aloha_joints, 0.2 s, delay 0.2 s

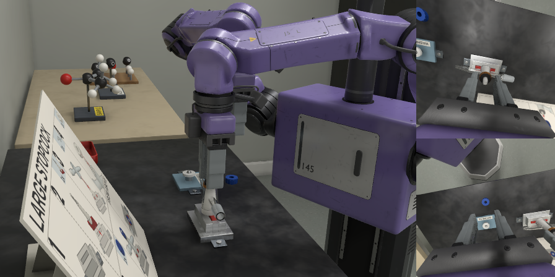R joints 154 51 72 126 1 -118 139, 293 -150 130, 0 0 -100, 47 88 0, 40. L joints 154 -10 39 74 19 -95 41, 474 -36 102, 0 0 -100, 48 88 0, 36. Torso joints 546. Base. Camera 1044 522 444, -67 -67 -32, -71 70 3
[2.682, -0.173, 0.676, 1.295, 0.334, -1.653, 0.711, 0.39, 2.696, 0.897, 1.258, 2.195, 0.011, -2.065, 2.426, 0.42, 0.546, 0.000, 0.000, 0.000]

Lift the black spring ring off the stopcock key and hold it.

[2.681, -0.173, 0.675, 1.297, 0.332, -1.649, 0.709, 0.19, 2.696, 0.897, 1.258, 2.195, 0.011, -2.065, 2.426, 0.42, 0.546, 0.000, 0.000, 0.000]
